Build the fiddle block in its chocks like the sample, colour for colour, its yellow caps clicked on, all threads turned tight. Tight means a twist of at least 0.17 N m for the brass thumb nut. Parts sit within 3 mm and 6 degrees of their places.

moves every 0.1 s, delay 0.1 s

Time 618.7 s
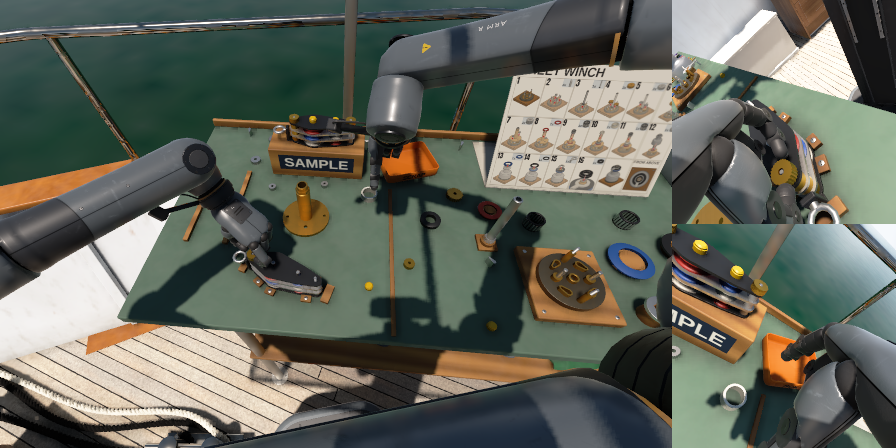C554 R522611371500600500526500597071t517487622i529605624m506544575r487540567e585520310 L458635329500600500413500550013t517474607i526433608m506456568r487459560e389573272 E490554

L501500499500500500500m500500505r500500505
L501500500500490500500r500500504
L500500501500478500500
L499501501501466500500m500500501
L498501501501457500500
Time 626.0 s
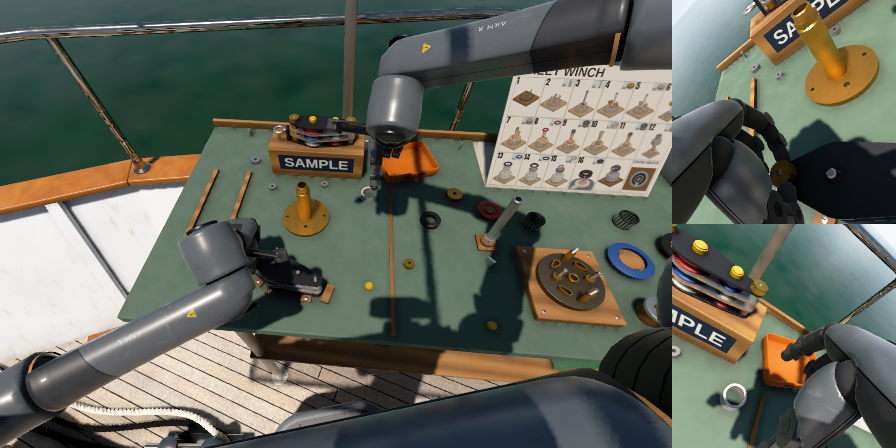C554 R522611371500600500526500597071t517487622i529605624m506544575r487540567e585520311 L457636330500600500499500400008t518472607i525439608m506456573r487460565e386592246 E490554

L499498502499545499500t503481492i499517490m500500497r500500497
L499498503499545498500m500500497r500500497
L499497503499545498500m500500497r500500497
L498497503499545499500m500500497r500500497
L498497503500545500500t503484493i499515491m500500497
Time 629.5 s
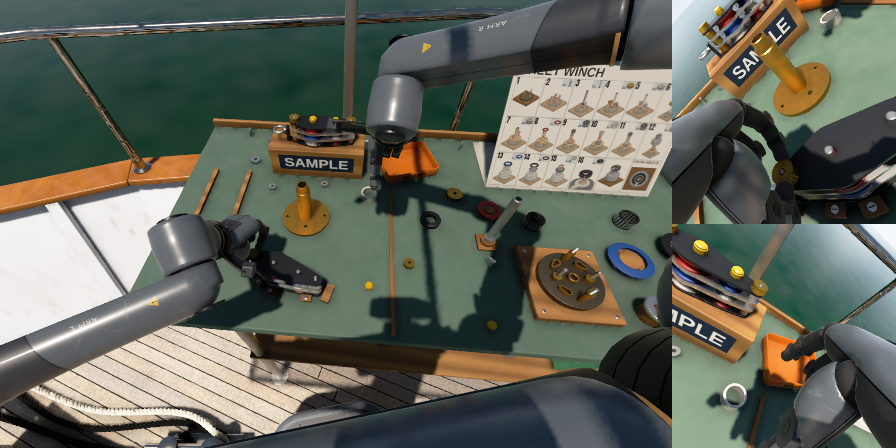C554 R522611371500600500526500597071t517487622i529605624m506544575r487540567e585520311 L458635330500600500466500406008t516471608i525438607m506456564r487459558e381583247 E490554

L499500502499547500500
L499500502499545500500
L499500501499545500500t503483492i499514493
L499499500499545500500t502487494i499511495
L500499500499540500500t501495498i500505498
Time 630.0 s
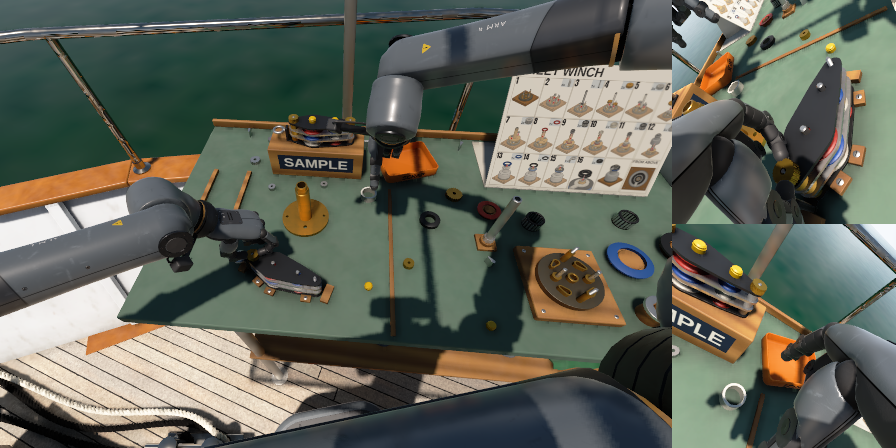C554 R522611371500600500526500597071t517487622i529605624m506544575r487540567e584520311 L459636329500600500407500464008t517471608i525437608m506455564r486458557e377565258 E490554

L500499500499531500500t500501500i500500499
L500499499499519500500t500502500i500500499
Lt500503500i500499499
Lt500504501i500499499
Lt500503500
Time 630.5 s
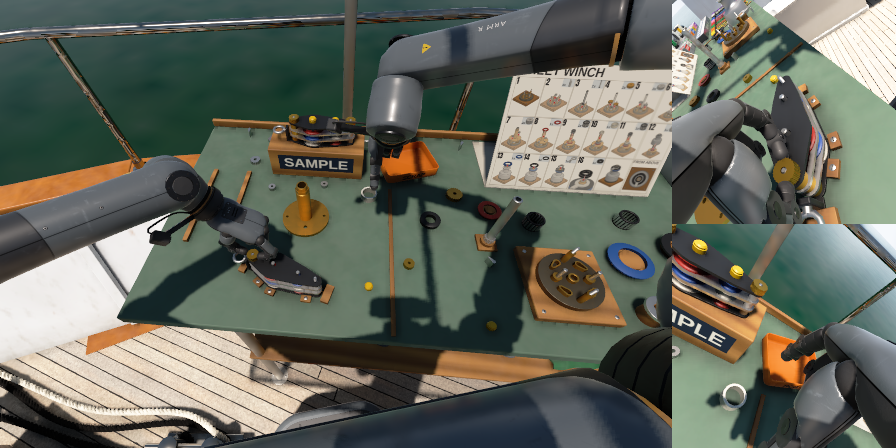C554 R522611371500600500526500597071t517487622i529605624m506544575r487540567e585520310 L459635329500600500400500510011t517472608i526435608m506455564r486458557e382566266 E490554

Li500499500
hold
L500501500
L499501500
hold
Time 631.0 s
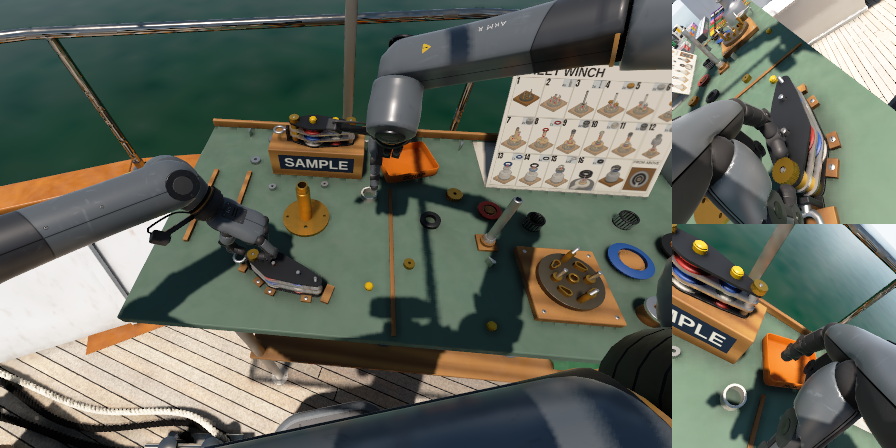C554 R522611371500600500526500597071t517487622i529605624m506544575r487540567e585520310 L459636329500600500400500510014t517475608i526434608m506455564r487458557e382566266 E490554

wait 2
L501500499500501500500
L501500498500500500500
L501500498500491500500i500501500
L499500499500479500500i500500501m500501504r500501504
L498500501501466500500i500499501m500501507r500501505
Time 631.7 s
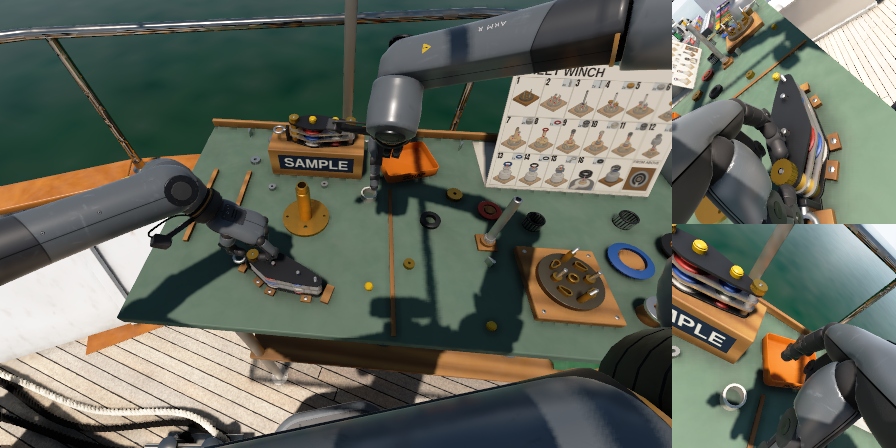C554 R522611371500600500526500597071t517487622i529605624m506544575r487540567e585520310 L459636328500600499400500501014t517475608i526434608m506455564r487458557e381566265 E490554

L498501501501458501500m500501507r500501505
L499501499501455500500i500499500m500500506r500501505e492515470
L500501499502455500500
L501501499502454500500
L501500500502453501500m500500501r500500502
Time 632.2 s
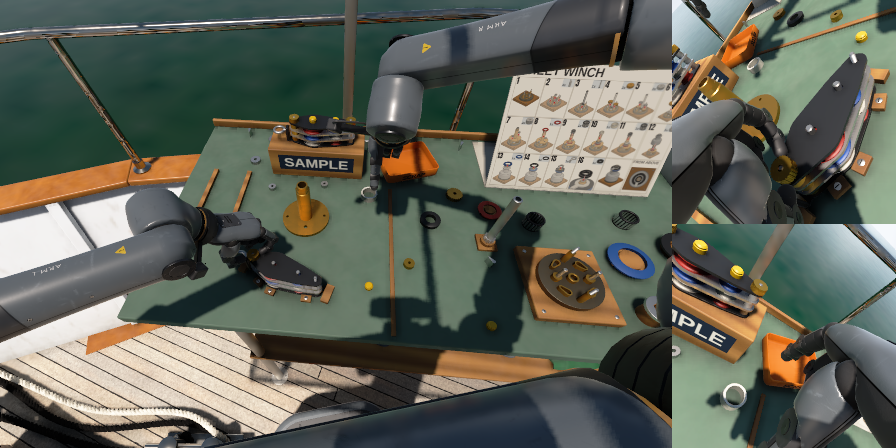C554 R522611371500600500526500597071t517487622i529605624m506544575r487540567e585520311 L458636329500600499428499430014t517475608i526432608m506456573r487460565e377570252 E490554

L500501500502453501500m500500501
L500501500502453501500
L500500499502453501500m500500501
L499499499502453502500
L500500499501453502500t501497500i500502500
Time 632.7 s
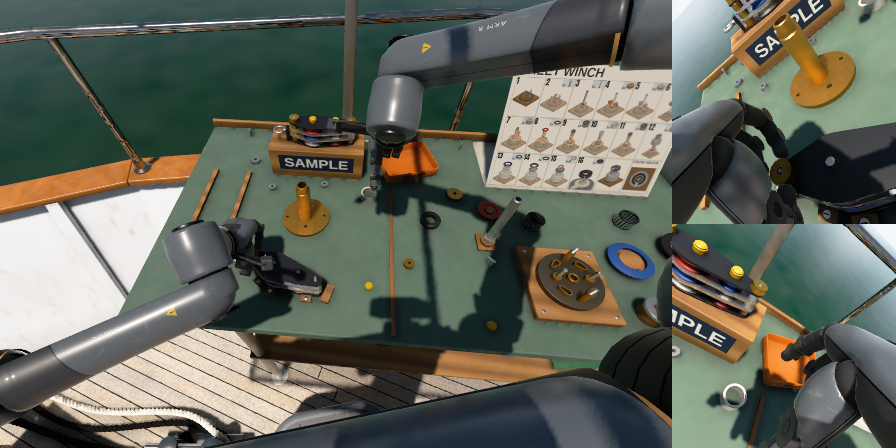C554 R522611371500600500526500597071t517487622i529605624m506544575r487540567e585520310 L457635329501600500507500400014t517475608i526432608m506457575r487460566e385591247 E490554

L500500499501455501500t500498500
L500500498501462501500t500496500i500504500e535524515
L500499498500473502500t500498499i500502499
L500500500500495502500t501492497i499506497m500500498r500500498
L500500501499517501500t502486494i499512494m500500497r500500497
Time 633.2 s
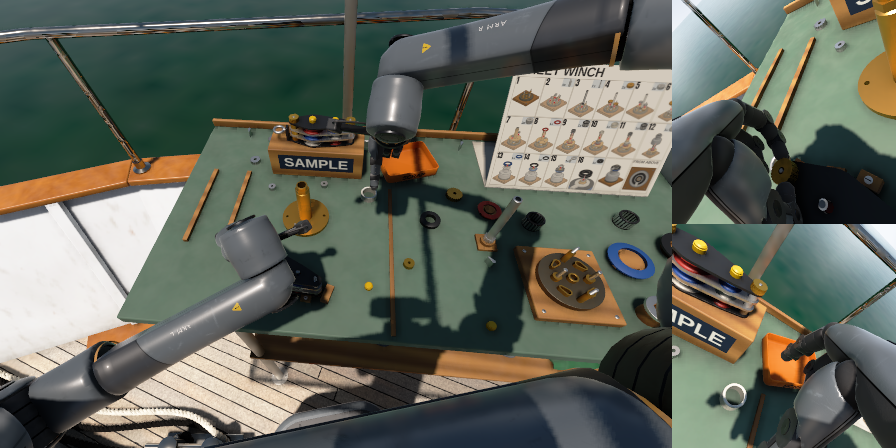C554 R522611371500600500526500597071t517487622i529605624m506544575r487540567e584520310 L457635328501600500566500425010t517472607i526436608m506457575r487460566e403606253 E490554

L499501501499535500500t503483492i499514492m500500497r500500497
L499501502498546499500t503483493m500500497r500500497e458467485
L499501502498550499500t503481492i498516492m500500497r500500497
L500501502498551500500m500500497r500500497
L500501502498551500500m500500497r500500497
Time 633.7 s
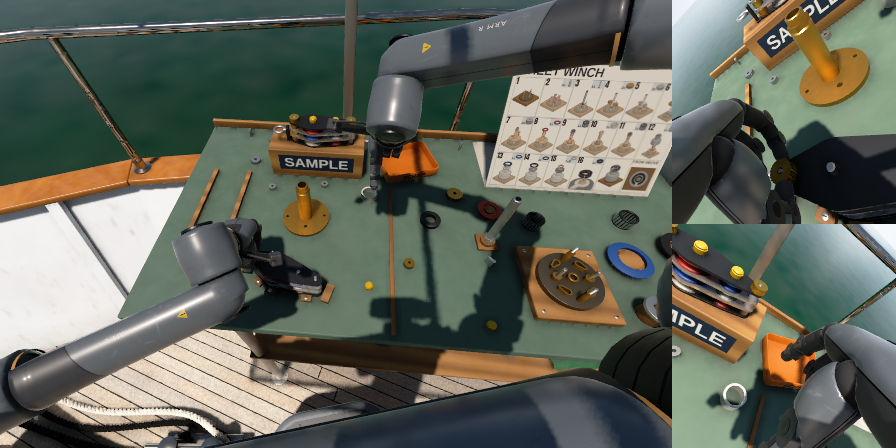C553 R522611371500600500526500597071t517487622i529605624m506544575r487540567e585520311 L457635329500600500500500400008t516471607i526436608m506456570r487460561e388594248 E490554

L500501501498551499500m500500497
L500501501499550499500m500500497r500499498e481452513
L499500501499549499500
L499500501498547500500t505483492i499515492m500499498r500499498
L499499501499546500500t504485493i499513493r500499499
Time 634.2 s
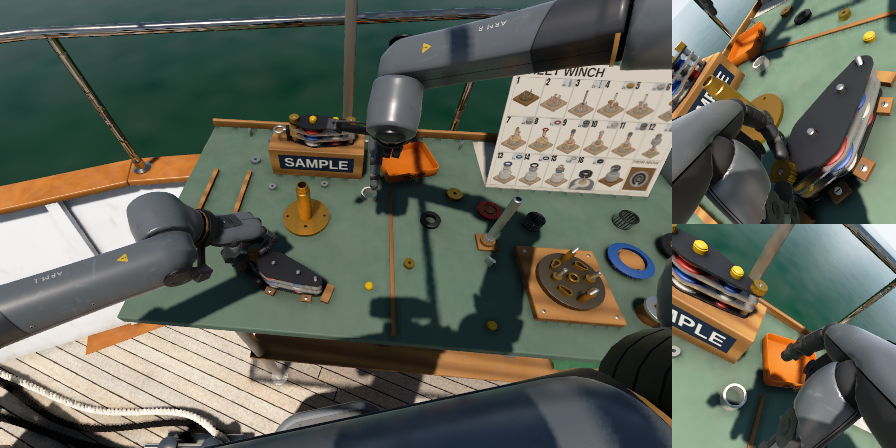C554 R522611371500600500526500597071t517487622i529605624m506544575r487540567e585520311 L459636329500600500420500440007t516470608i526436608m506456565r487459558e377570251 E490554

L500499500499541500500t501493497i499506497
L500499499499533500500t499500500i500501500m500501501r500501501
L500499499499513500500t499501500i500499500r500501501
L500499500500490500500t499502500i500499499
L499500500501471501500t499503500i500498500e492502481
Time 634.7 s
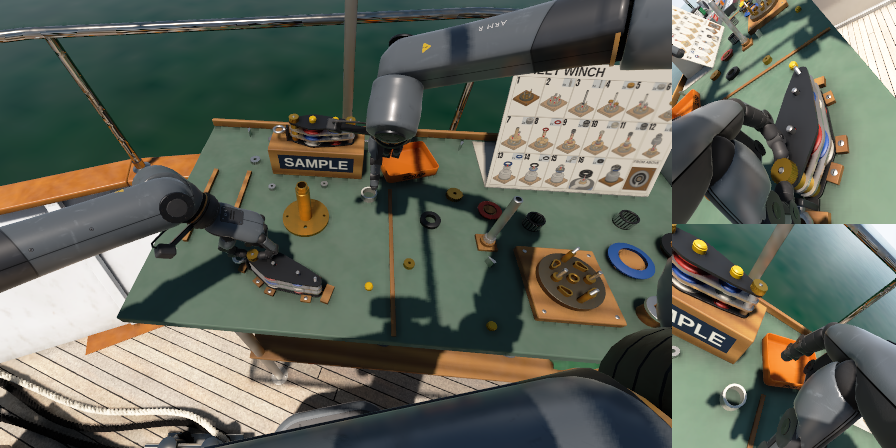C554 R522611371500600500526500597071t517487622i529605624m506544575r487540567e585520310 L459636329500600499401500485009t516472608i526435608m506456565r487459558e379565262 E490554

L500501499501461500500t500502500e494521471
L500501499501455500500i500499500e499537466
L500502499501452500500t501501500m500500502r500500502
L500501500502450501500i500499500m500500505r500501505
L501501499502449501500t501501500m500500506r500501506
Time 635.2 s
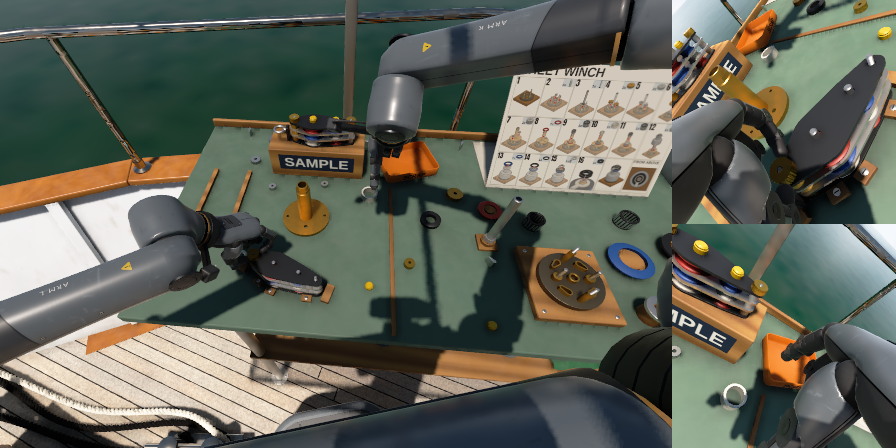C554 R522611371500600500526500597071t517487622i529605624m506544575r487540567e585520310 L458636329500600499440499420013t516474608i526433608m506457567r487459559e378576249 E490554

L500500500502450501500t501501500i500499501m500500506r500500505
L500500499502450501500r500500503
L500500499502449501500t501498499i500501500m500499503r500500503
L501500499501449501500t502495499i500503499m500499500r500500501
L502499499501454502500t503490497i500507497m500500497r500500498
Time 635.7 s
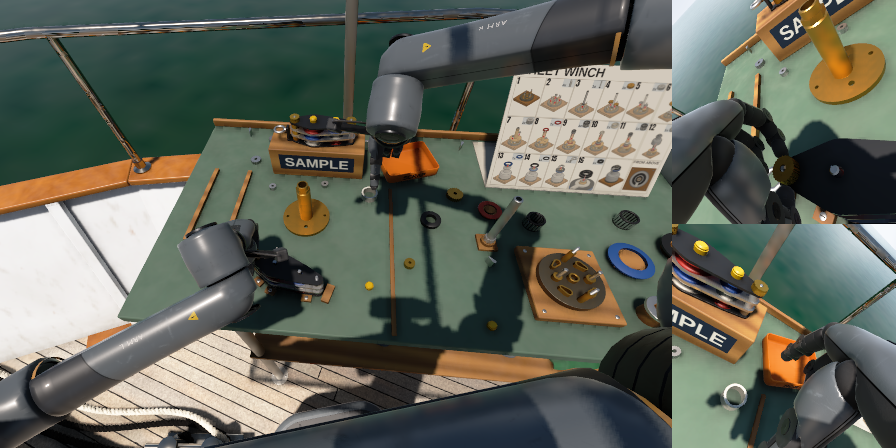C553 R523611371501600500526500597071t517487622i529605624m506544575r487540567e585520311 L457635329501600500529500404014t515475608i526433609m506456574r487460566e392599246 E490554

L503500500501463502500t504484494i499512494r500500497e537521517
L503501501t504485495i499511495m500500497r500500497
L503501501499506500500t505484494i499513494m500500497r500500497
L503502501498527500500i499512494m500500497r500500497
L504502501498542500500t505488495i499514494m500500497r500500497
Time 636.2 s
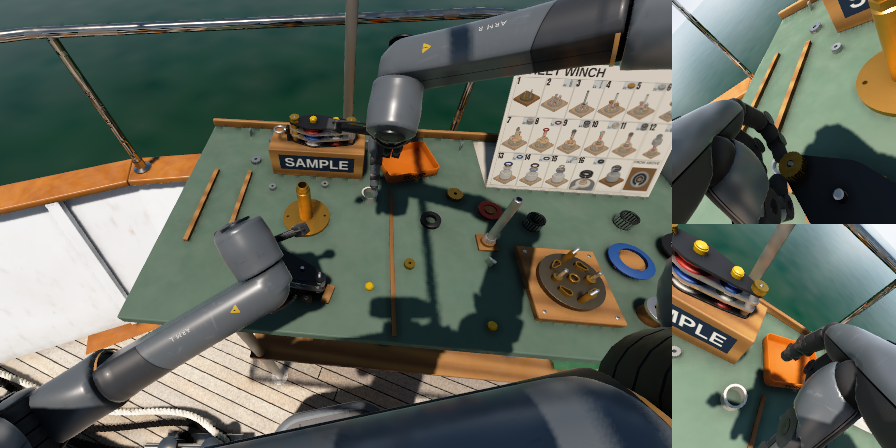C554 R523611371501600500526500597071t517487622i529605624m506544575r487540567e585520310 L456635329501600501557500418000t514463605i525439606m506456569r487460562e404607250 E490554

L502499498500491500500t504490495i499514493m500500497r500500497e509505503
Lt504490496i499515493m500500497
Lt504491497i499513494m500500497r500499498
Lt504491496m500499498
Lt504490495i499515493r500499499
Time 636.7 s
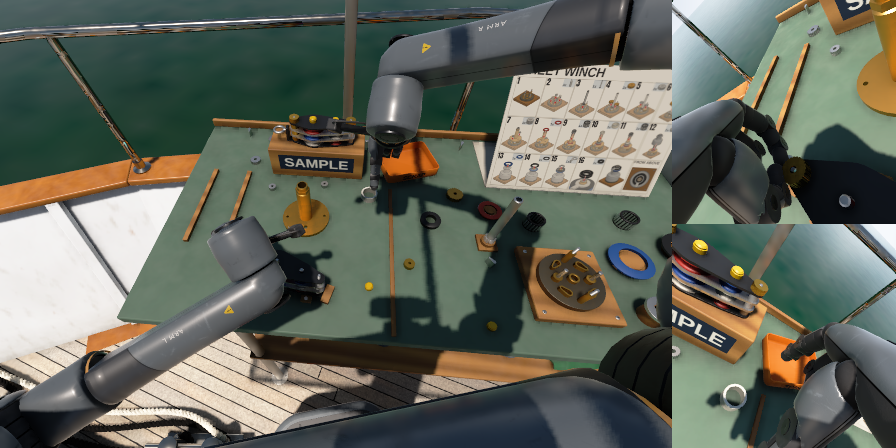C554 R522611371500600500526500597071t517487622i529605624m506544575r487540567e585520310 L454635329500600501559501420000t516455603i525445606m506456564r487459558e402607249 E490554

L500500499500500500500t504492496i499514494m500499499r500499499
Lt504491495i499514493r500499499
Lt504489494i499514492r500499499
L504499499i499514491
Lt505488493
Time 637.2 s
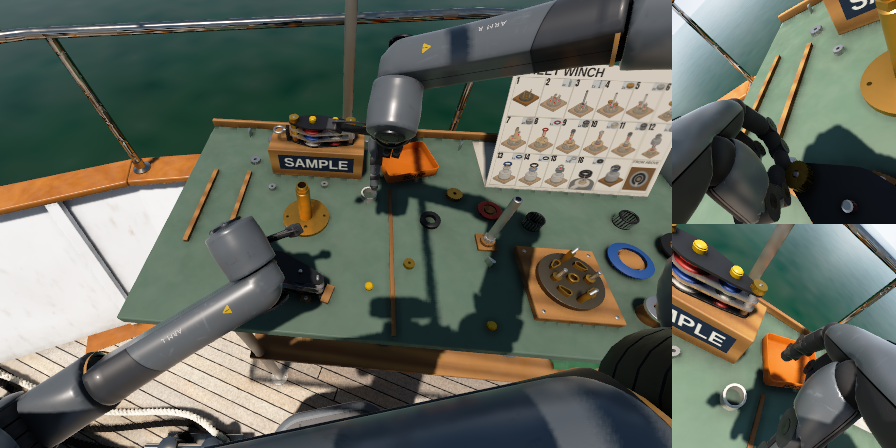C554 R522611371500600500526500597071t517487622i529605624m506544575r487540567e585520310 L454635329500600502560501420000t515454605i524448608m506455563r486458556e402606249 E490554

L501500500500500500500i499515490
Lt505488493
Lt505489493i499513491
hold
L500500500500500500500t504490493i499512491
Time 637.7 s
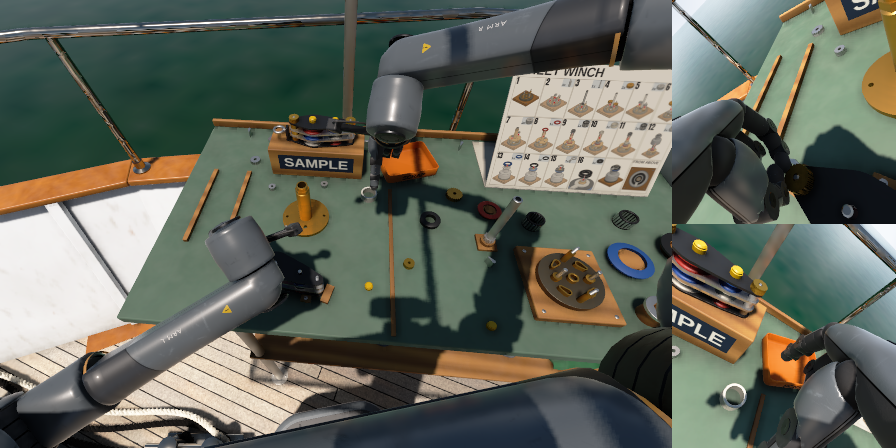C554 R522611371500600500526500597071t517487622i529605624m506544575r487540567e585520310 L453635329501600502561501421000t515453605i524449608m506455563r486457556e402606249 E490554

Lt504491493
Li499511491
Lt504492494i499510492
hold
L503500498t503495495i499507493m500500501r500500501
L507500497499502500500t500506500i500496499m500501504r500501504
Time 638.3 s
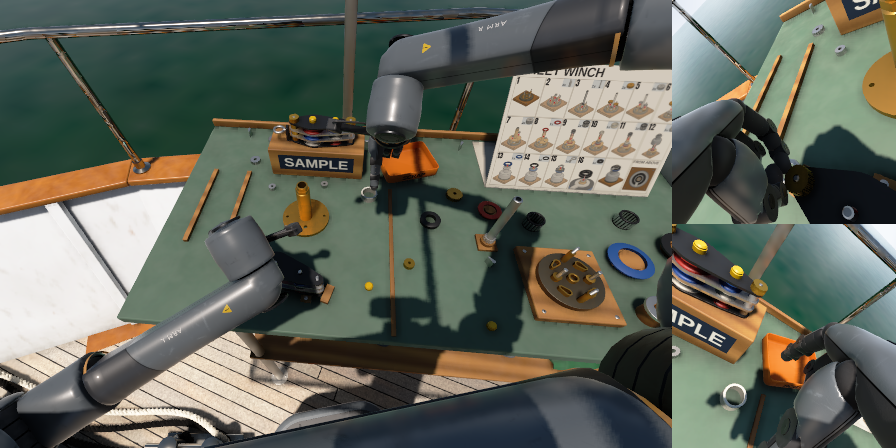C554 R522611371500600500526500597071t517487622i529605624m506544575r487540567e585520310 L453635330501600502561501421000t514453603i524450607m506455563r486457557e402607249 E490554

L509500496t501520503i502483503m500501508r500501505
L508500497499502500500t500525504i502479504m500501510r500502507
L506501499499500500500t499523505r500502507
R502500500 Lt502517504i500494500r500501505
Lt503504501i500500499
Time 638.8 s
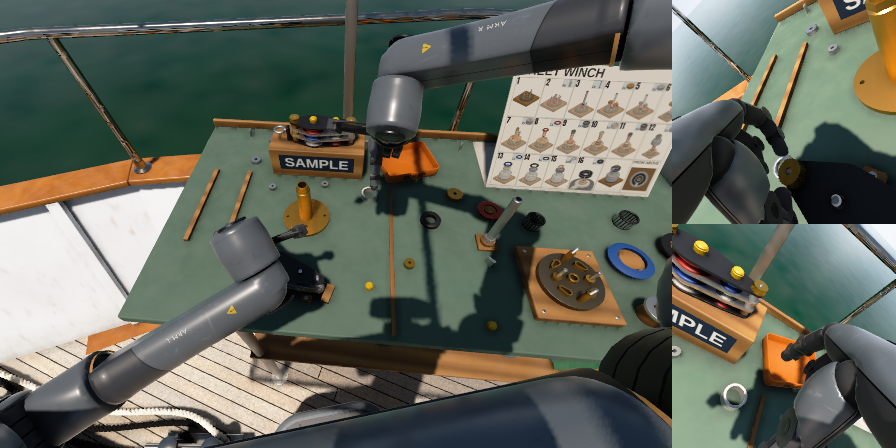C554 R522611371500600500526500597071t517487622i529605624m506544575r487540567e585520311 L456635329501600501560500420019t513478607i526428610m506456574r487460566e403607250 E490554

R500500500 Lt503498500
R498500500 Lt502496499i500502500
Lt501497500
R500500500
L500500500i500501500
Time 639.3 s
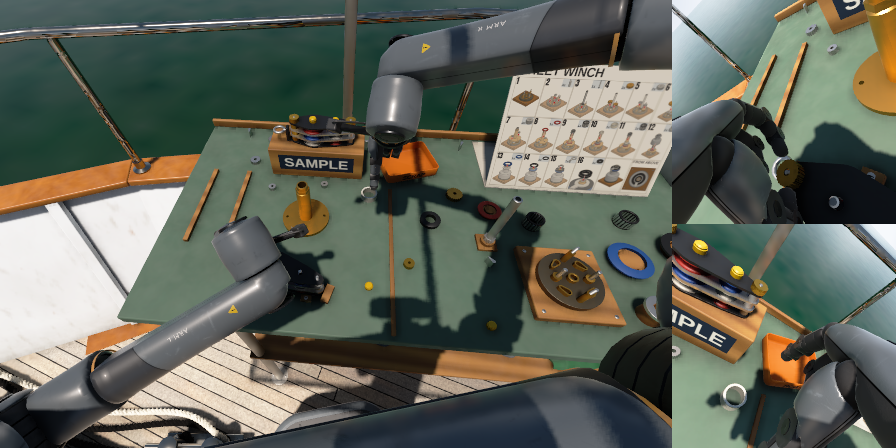C554 R522611371500600500526500597071t517487622i529605624m506544575r487540567e585520311 L456635329501600501560500420018t516478607i526430609m506456575r487460567e404607250 E490554

L501500500500501500500t501498500i500505500
L504500499500504500500t501497500
L505500500500510500500t501492500i500506499
L503500501500517500500t500490500i499506499
L501500501499526500500t500498500i499505500
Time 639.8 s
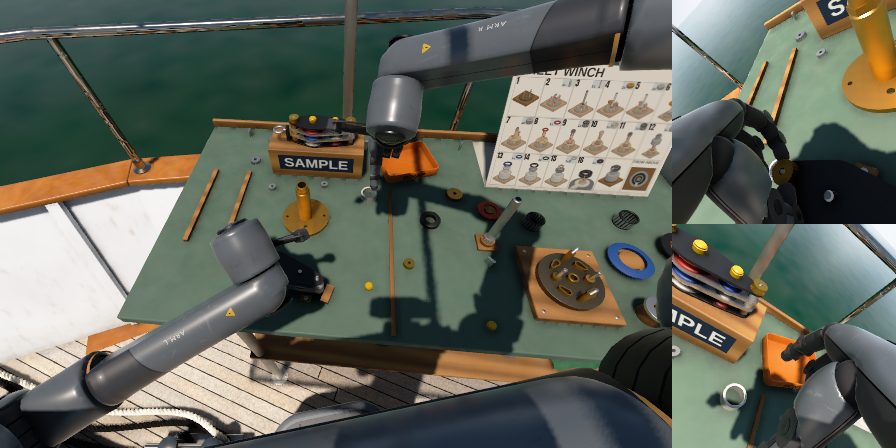C554 R522611371500600500526500597071t517487622i529605624m506544575r487540567e585520310 L457635329500600501551501414010t517473608i525436609m506456575r487460567e402607250 E490554

L499501501499535499500t501500499i500503499e467474489
L499501501499542499500t502493496i499509495m500500498r500500498
L499501501498544499500t502484492i499515490m500500497r500500497
L500500500498545499500t502482492i499517490m500500497r500500497
L500499500499545499500t502481492i498519490m500500497r500500497
